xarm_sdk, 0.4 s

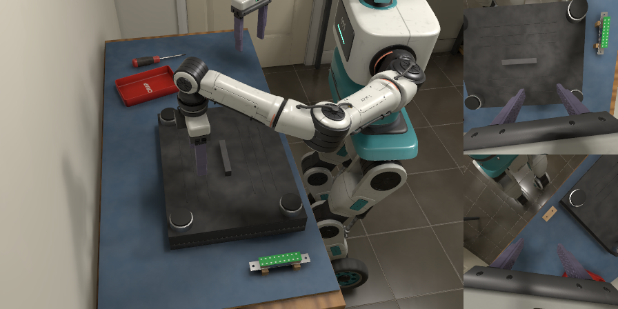R 398 -130 205, 0 -1 -100, 73 68 0, 88. L 552 344 176, -1 -1 -100, -23 97 -1, 84. Base. Camera 489 1107 1020, -2 -67 -74, -100 2 1
right.set_servo_cartesian([398.3, -130.3, 204.6, -179.8, 0.3, 132.9])
right.set_gripper_position(584)
left.set_servo_cartesian([552.1, 343.7, 176.0, -179.6, -0.5, -166.4])
left.set_gripper_position(558)
base.move(0.0, 0.0, 0.0)

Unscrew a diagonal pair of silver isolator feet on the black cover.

right.set_servo_cartesian([391.9, -84.2, 187.6, -179.8, 0.1, 81.7])
right.set_gripper_position(557)
left.set_servo_cartesian([582.5, 436.9, 146.2, -180.0, 0.1, -153.6])
